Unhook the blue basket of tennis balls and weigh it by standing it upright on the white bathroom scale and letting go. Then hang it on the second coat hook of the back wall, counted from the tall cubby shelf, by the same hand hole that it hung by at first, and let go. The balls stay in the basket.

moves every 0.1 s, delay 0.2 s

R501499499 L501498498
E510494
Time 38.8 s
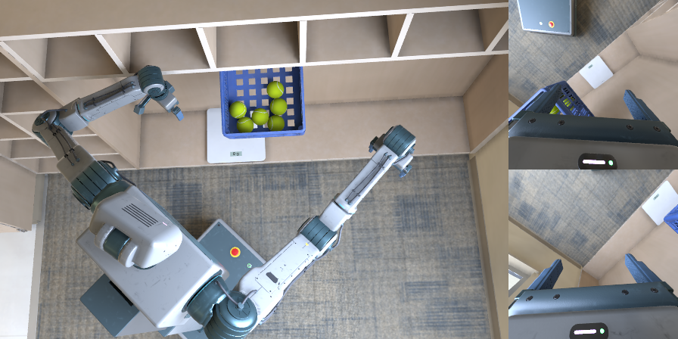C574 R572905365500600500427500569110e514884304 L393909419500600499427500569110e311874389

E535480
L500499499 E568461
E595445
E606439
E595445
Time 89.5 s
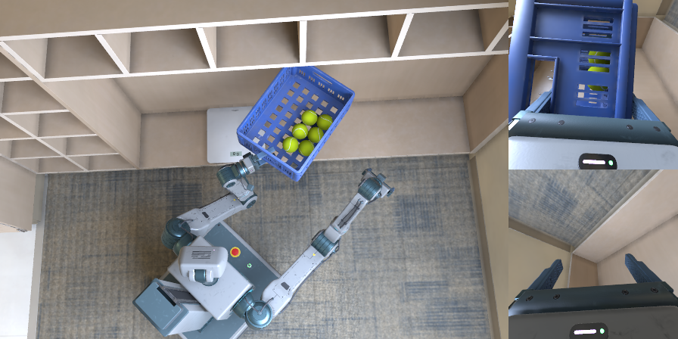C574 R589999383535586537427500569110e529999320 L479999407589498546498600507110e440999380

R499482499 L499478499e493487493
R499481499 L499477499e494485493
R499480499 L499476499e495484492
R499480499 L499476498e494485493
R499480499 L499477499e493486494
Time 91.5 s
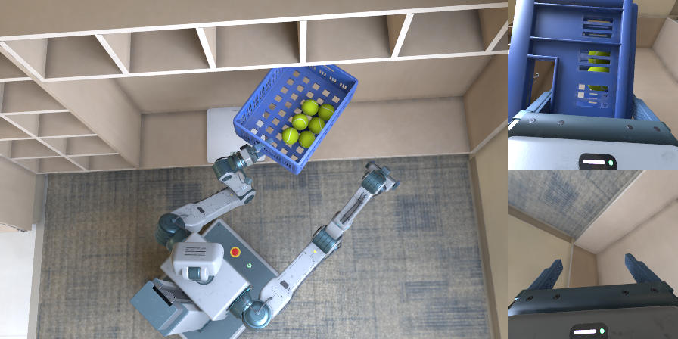C574 R589999383535586537427500569110e529999320 L479979407589498545499600508110e439999380

R499481498 L499477498e494486493
R499480498 L499476498e494485494
R499481499 L499477498e494485493
R499481499 L499477499e495486493
R499482499 L499478498e494487492
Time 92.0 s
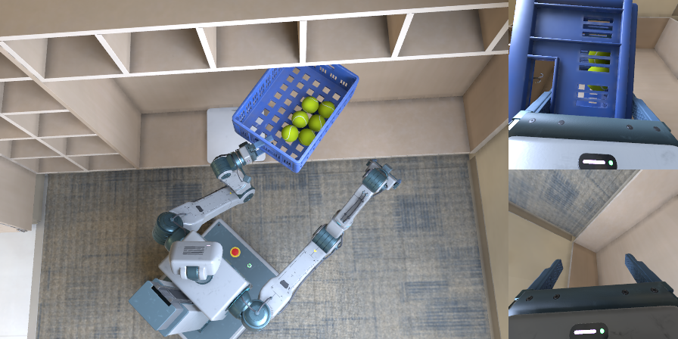C574 R589999383535586537427500569110e529999320 L479972407589498546499600508110e439999380

R499481499 L499477498e493485494
R499481499 L499477498e494485494
R499481498 L499477498e494486493
R499480498 L499477498e494486493
R499481499 L499477499e493486493
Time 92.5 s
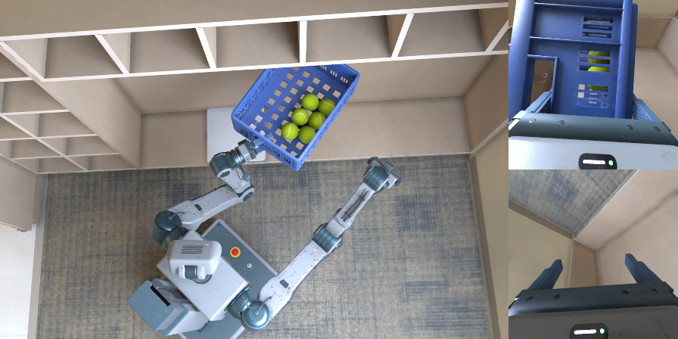C574 R589994383535586537427500569110e529999320 L479965407589497546499600508110e439999380

R499479499 L499476499e493484494
R499479499 L499475499e494484493
R499479498 L499475498e495484492
R499479498 L499475498e494484493
R499479498 L499475498e494484494
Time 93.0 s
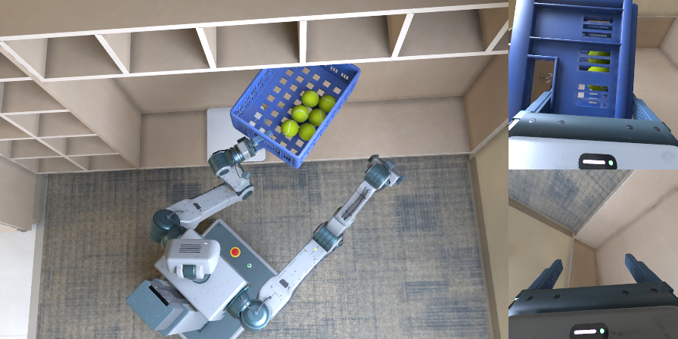C574 R589987383535586537427500569110e529999320 L480957407589498546499600508110e439999380

R499481499 L499477498e494486493
R499481499 L499478498e495486493
R499483499 L499479498e494487493
R499482498 L499478498e493486494
R499482498 L498478499e493487494
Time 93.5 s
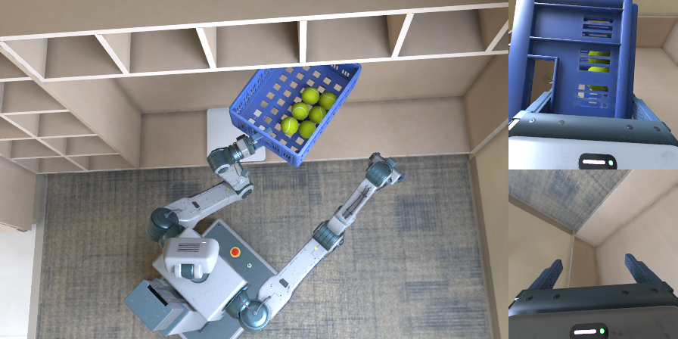C574 R589980383535586537427500569110e529999320 L480950407589498546499600508110e440999380

R499481498 L498478498e494486493
R499481499 L499478498e494486493
R498480499 L499477498e495485493
R498481499 L499477498e494486493
R499482498 L499477498e494486494
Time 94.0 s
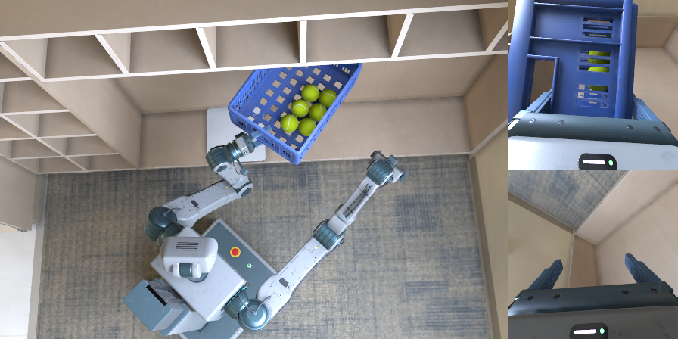C574 R589973383535586537427500569110e529993320 L479944407589498546499600508110e439999380

R499482498 L499478498e494486493
R499482498 L499478498e494486493
R499482498 L499478498e493487493
R499481498 L498478498e493486494
R499482499 L498478499e494486493
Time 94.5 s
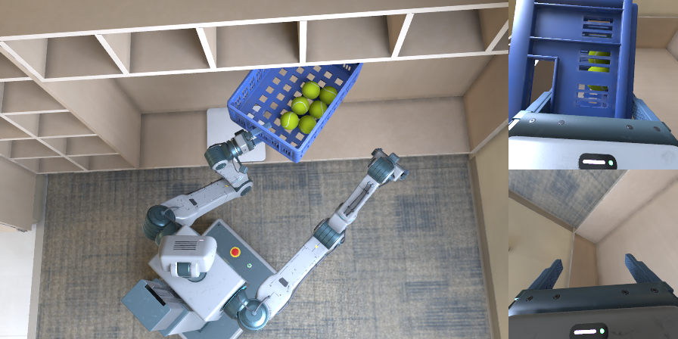C574 R589966383535586537427500569110e529987320 L480937407589497546499600508110e439999380

R499481499 L499477498e495486493
R498482499 L499478498e494487493
R498485498 L499481498e494490494
R498490498 L499486498e494495494
R499494498 Le495498493
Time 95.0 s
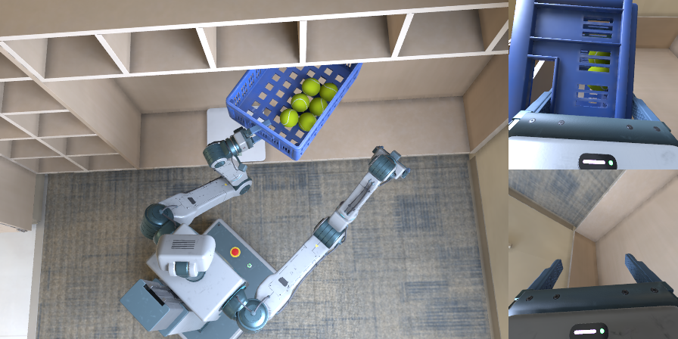C574 R589960383535586537427500569110e529980320 L480930407589497546499600508110e439999380

Le495500493
Le494501494
Le494501494
Le494501493
Le495501492
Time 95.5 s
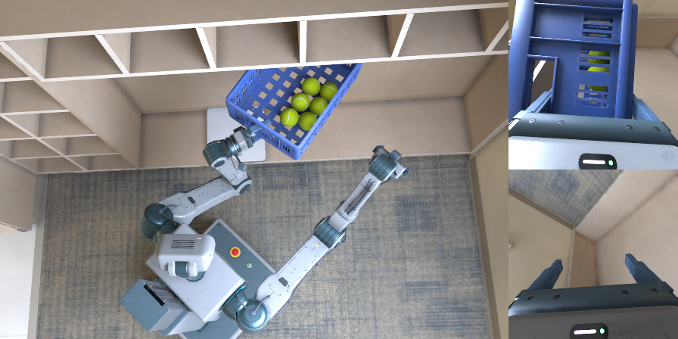C574 R589959383535586537427500569110e529980320 L479930407589497546499600508110e439999380

hold
hold
L498500498
L497510500
L495525501
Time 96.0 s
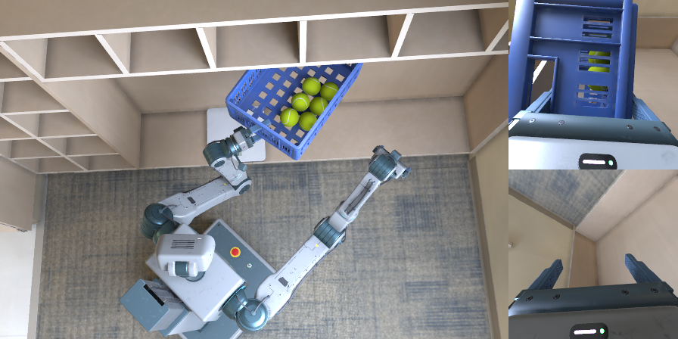C574 R589959383535586537427500569110e529980320 L480930407589496545500600509110e439999380

L494539501
L493550501
L491558501
L489561500504499495500
L487562499
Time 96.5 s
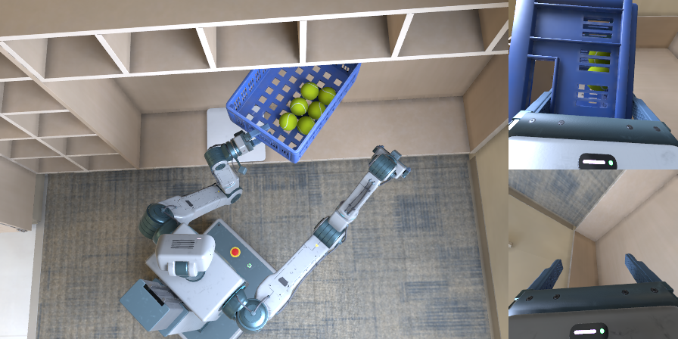C574 R589959383535586537427500569110e529979320 L478949409589495545501600510110e423999370

L485562499504498496500
L483561497505497496500
L481561496505497496500
L479560495505497495500
L477559495505496495500
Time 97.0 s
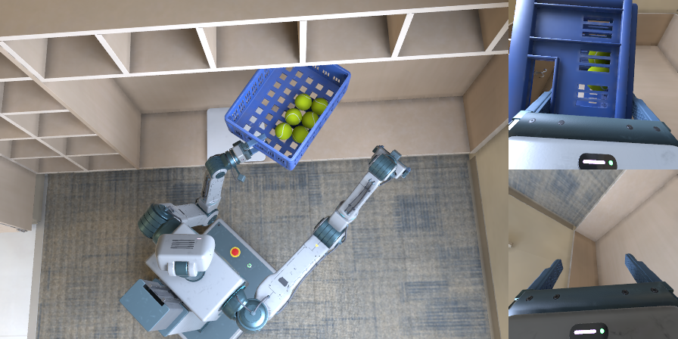C574 R589959383535586537427500569110e529979320 L472979409588495548501600509110e394999349

L475559495505495496500
L473558494505494496500
L472557494505495496500
L470556494506494495500
L469556495505494496500
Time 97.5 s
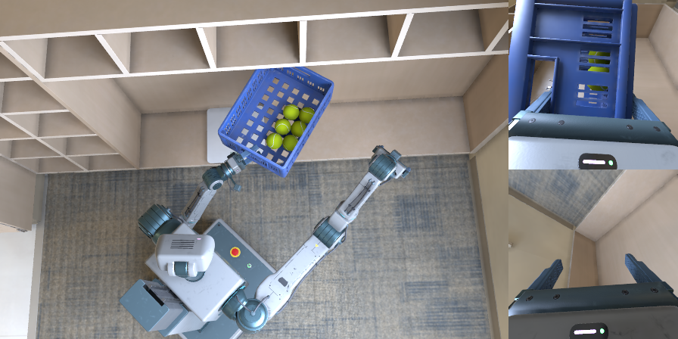C574 R589959383535586537427500569110e529979320 L462999407584494554502600509110e363999327

L468556495504493497500
L468555496505493497500
L467554497506493496500
L467552498506494496500
L471541500505494497500e469487492
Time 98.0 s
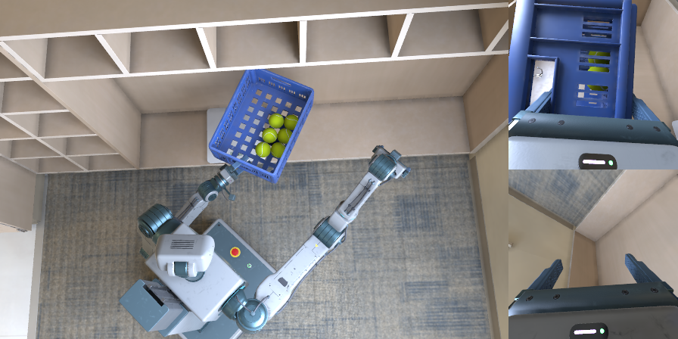C574 R589959383535586537427500569110e529979320 L449999405578493562502600508110e342999310

L476528502505495498500e477489497
L479514506506495497500e481486503
L479513509508495497500e482490508
R499499499 L479523508508493497500
L474538504507490496500
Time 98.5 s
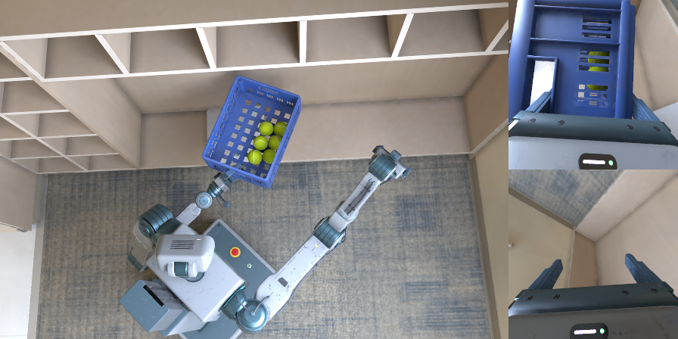C574 R589959383535586537427500569110e529980320 L440999404577494564502600507110e331999307

L469552502507488495500e498490484
L465567501509486494500e505492479
L460584500510484493500e512495476
L453604500511482492500e515497476
L442625502511479491500e517499481
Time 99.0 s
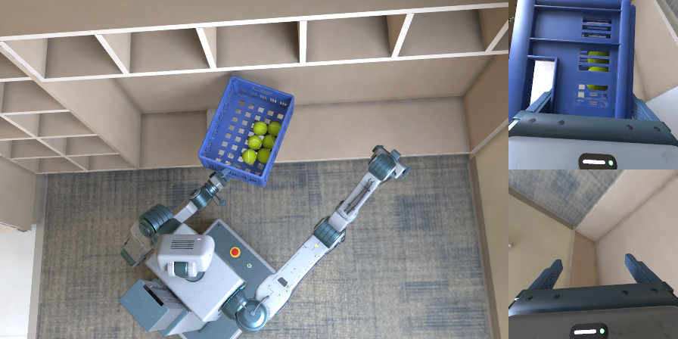C574 R588959383535586537427500569110e529980320 L436999406575500566497600503110e326999310

L433649506511475492500e521502485
L424670511511471492500e528506489
L418688515511468492500e535510495
L413703518512466492500e541514500
L410711521512464492500e545516504
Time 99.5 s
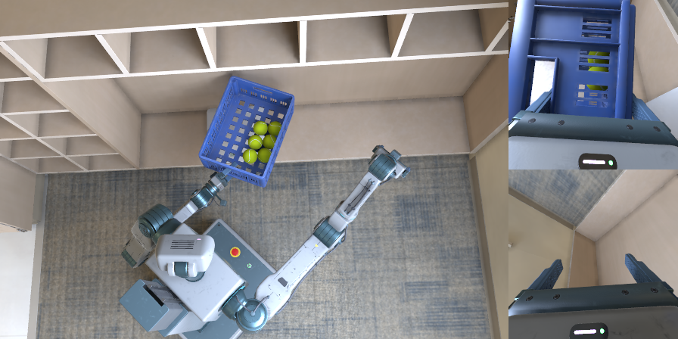C574 R589959383535586537427500569110e529980320 L436999406575499566498600504110e327999309

L408717522512463492500e548518505
Le548518505
L408717522e548518506
Le548518506
Le548518506
Le548518506
Le548518506
Le548518506
Le548518506
L499496499508500496500
Le500500501
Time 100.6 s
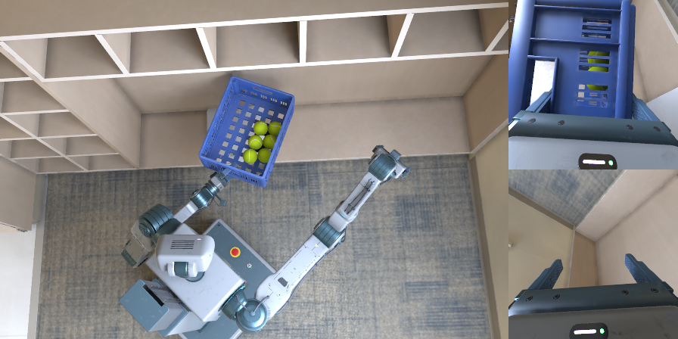C574 R589959383535586537427500569110e529980320 L436999406575499566498600504110e327999310

Le503500498
Le514497490
Le520498487
hold
L506493498
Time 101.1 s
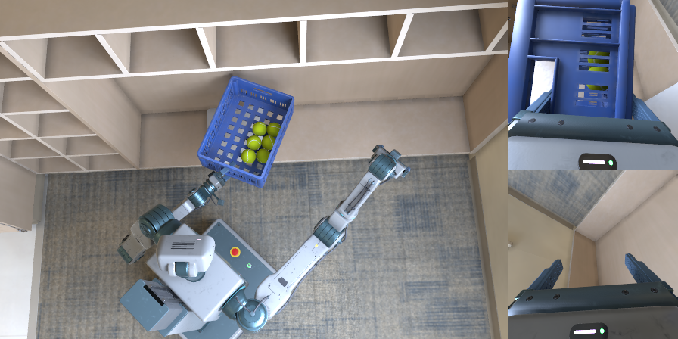C574 R588959383535586537427500569110e529980320 L435999406577500564497600504110e322999313

hold
L507489497510496493500e521508484
L509487497510494493500e530508477
L512482495510491493500e542506465
L516479494509488493500e557511455
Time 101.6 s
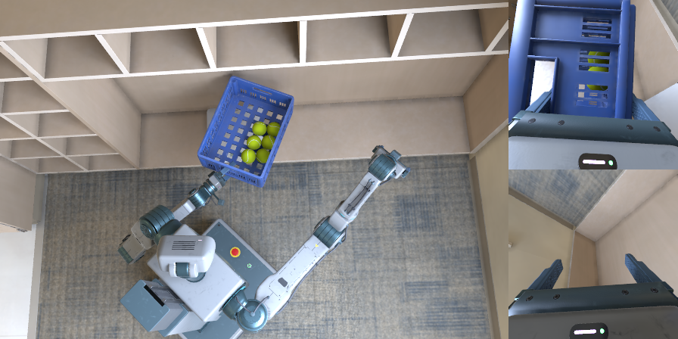C574 R589959383535586537427500569110e529980320 L433999407576501565496600503110e321999314

L518476495509485493500e565517451
L516469498509483494500e566516453
L511464503509483494500
L503467508508486495500
L496477511508490497500
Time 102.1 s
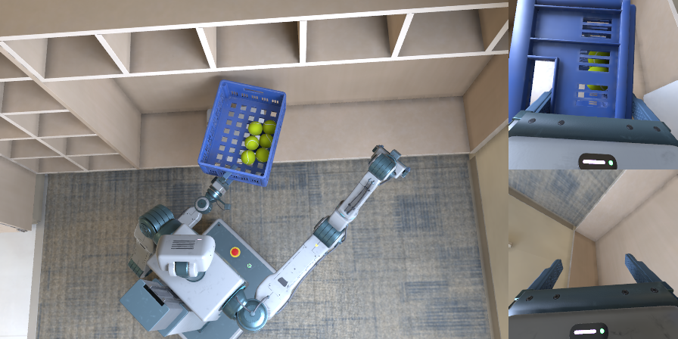C574 R589959383535586537427500569110e529980320 L436999403563497578499600505110e339999295

L492483512508492497500
L488489512508493498500
L485495511508494498500
L481504510508495498500
L478512508
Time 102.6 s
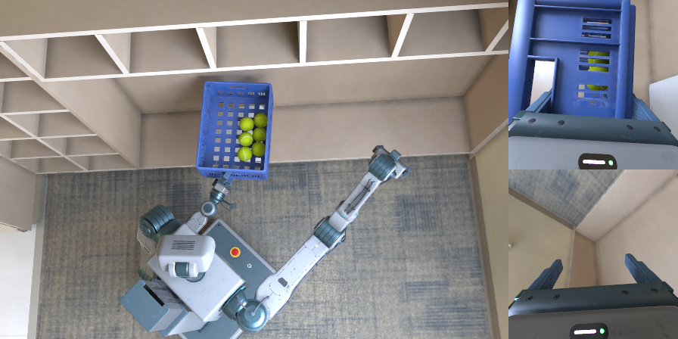C574 R589959383535586537427500569110e529980320 L433999405552494585499600508110e344999291

L474521505507498498500
L471529502
L470537501
L471542499508501500500
L475548500
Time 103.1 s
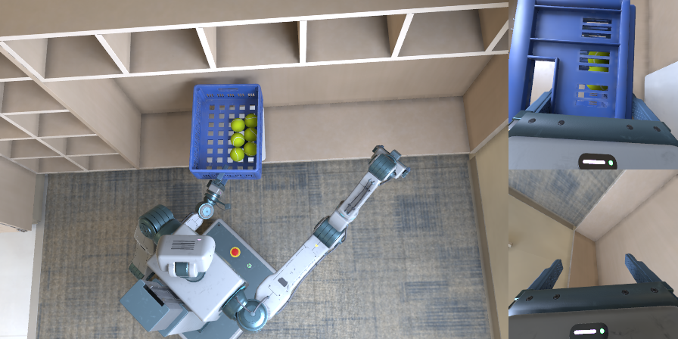C574 R588959383535586537427500569110e529980320 L423999407550492586501600508110e333999296

L481551501
L488553505
L494553507507498500500
L497551509
L499547510
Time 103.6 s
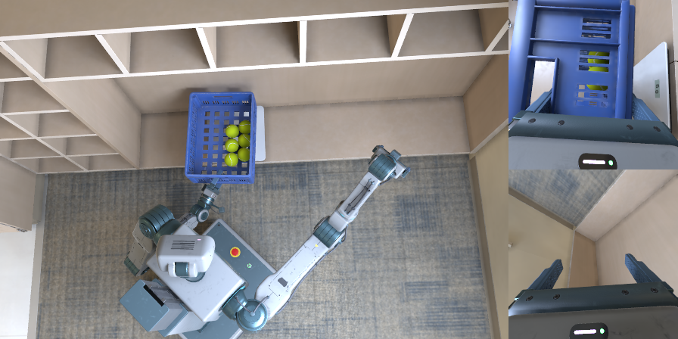C574 R588959383535586537427500569110e529980320 L415999408551492586500600509110e332999302

L500538509507499499500
L500526507
L500513504
hold
hold
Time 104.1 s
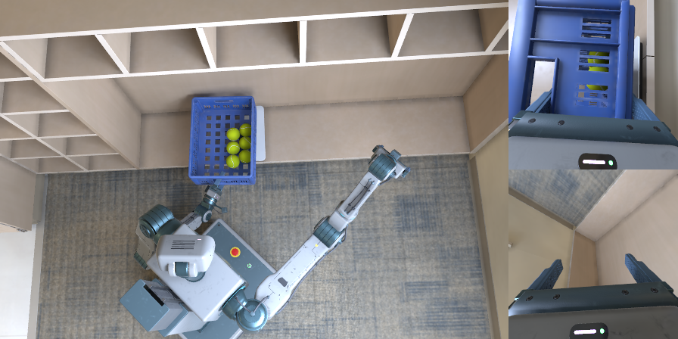C574 R588959383535586537427500569110e529980320 L415999411549494587500600507110e339999309

hold
L499499503
L499506505
L499514507508501498500
L499518508
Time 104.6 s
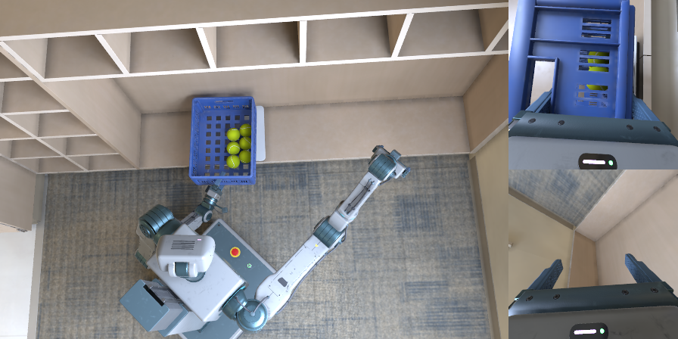C574 R588959383535586537427500569110e529980320 L415999412549493587500600508110e341999310

L498517507507501498500
L499514505
L499508502506499499500
L500504501505500499500
L500501500503500500500
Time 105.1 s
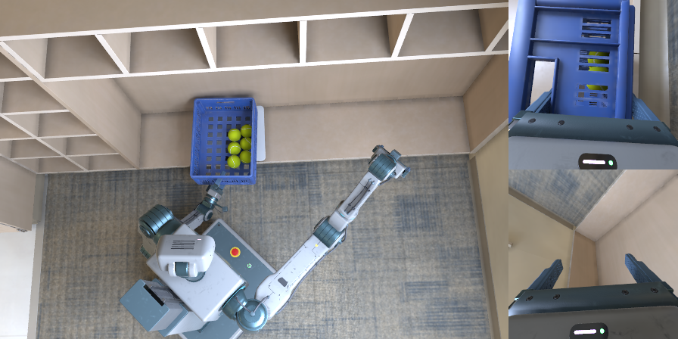C574 R588959383535586537427500569110e529980320 L414999414550494586502600506110e345999316

L500499501502500499500
L500499500500500499500
L499500500499500498500
hold
hold
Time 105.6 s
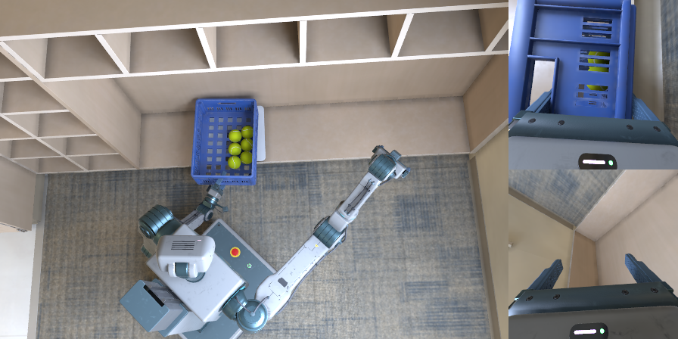C574 R588959383535586537427500569110e529980320 L415999415550497587500600503110e345999316

hold
hold
L499501499492500501510
hold
L500498499
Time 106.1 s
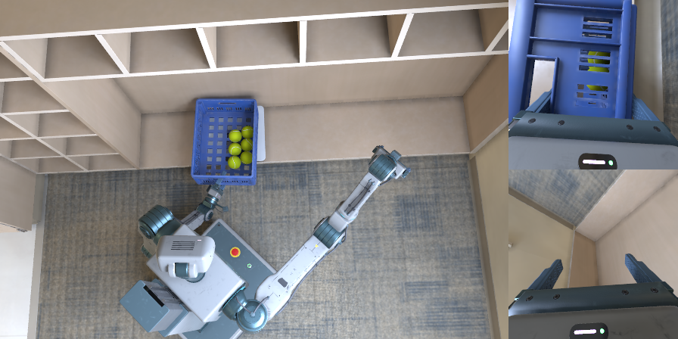C574 R589959383535586537427500569110e529980320 L414999415549499587499600501109e345999316

hold
hold
L500498499499500501500
hold
hold
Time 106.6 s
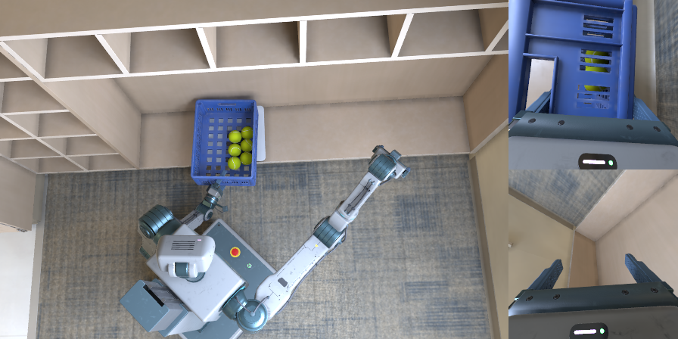C574 R588959383535586537427500569110e529980320 L414999414550503587499600497110e344999315

hold
hold
L500497500500500500500
L500498500501500500500
L500498499499500500500
L500499498497500500500
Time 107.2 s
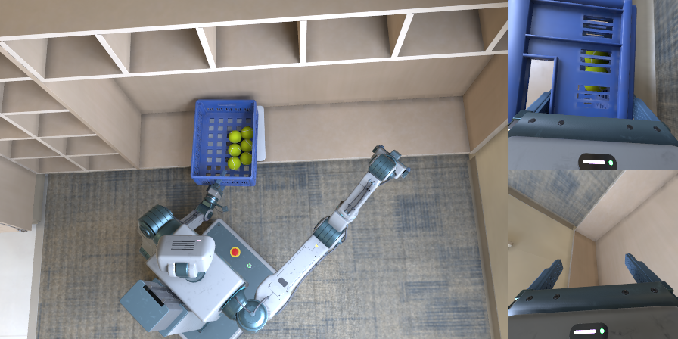C574 R588959383535586537427500569110e529980320 L414999414550503587499600498110e344999315

L500500497493500500500
L500501495490500500500
L500501493488500500500
L499501492488500500500
L498500491489501500500
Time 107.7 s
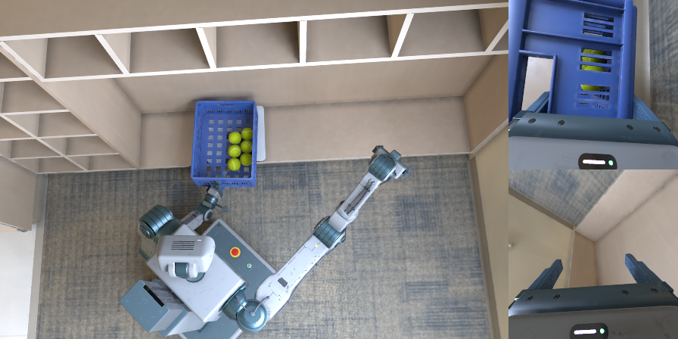C574 R588959383535586537427500569110e529980320 L415999413550511586499599488110e342999313

L498499491489501500500
hold
L499498496
hold
hold
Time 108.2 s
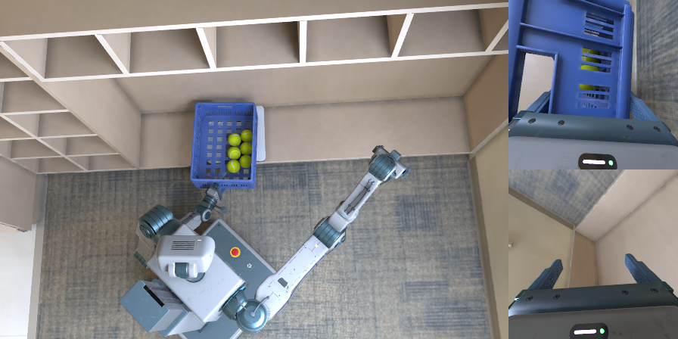C574 R588959383535586537427500569110e529980320 L414999410550521584499597476110e338999310

hold
L500499503499500500500e503494505
L500499506
L500498510
L501498512
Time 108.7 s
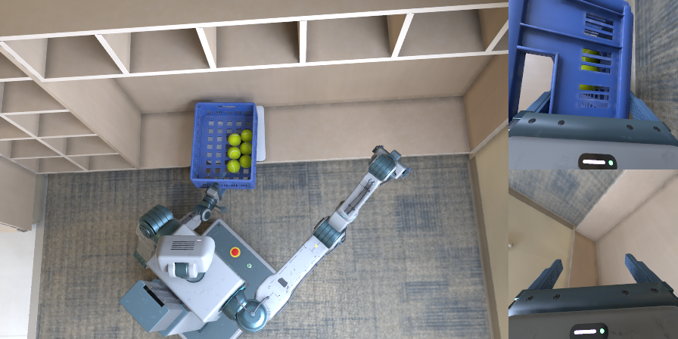C574 R589958383535586537427500569110e529980320 L414999411550522584499597475110e339999310

L500498512
L500499510
L500500507
L501500504
L500501501
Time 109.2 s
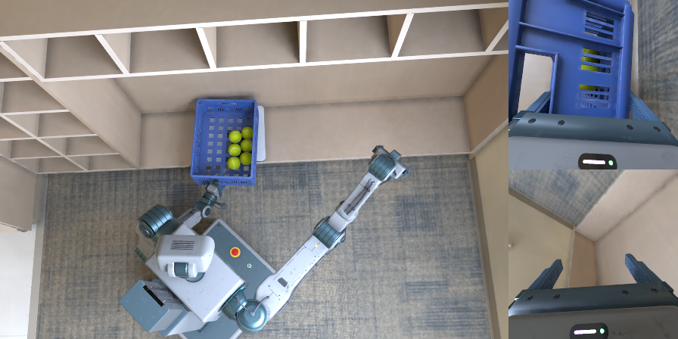C574 R588959383535586537427500569110e529980320 L414999415550522584499597475110e340999314

L500502500
hold
hold
hold
hold
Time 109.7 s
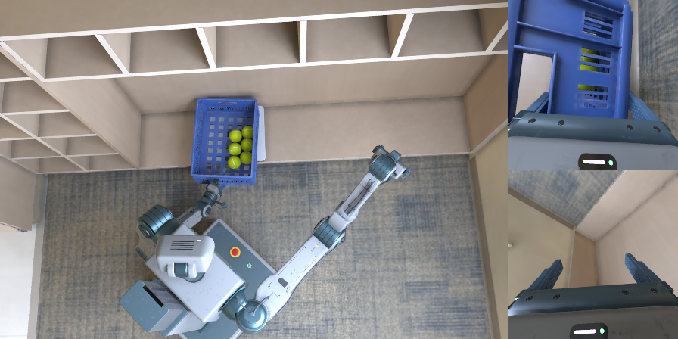C574 R588959383535586537427500569110e529980320 L414999416550522584499597475110e340999315

L499500496498501500500e501492501
L498499492497502500500
L497498489495503499500
L497498488495503499500
L498497488494506498500
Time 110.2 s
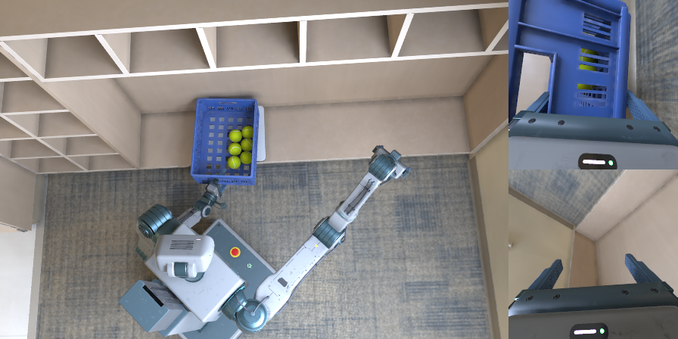C574 R588959383535586537427500569110e529979320 L414999414551524582498596472110e340999314

L500496487494510497500
L500495485494513495500
L499494484494515495500
L493492481495512496500
L486490478497509497500
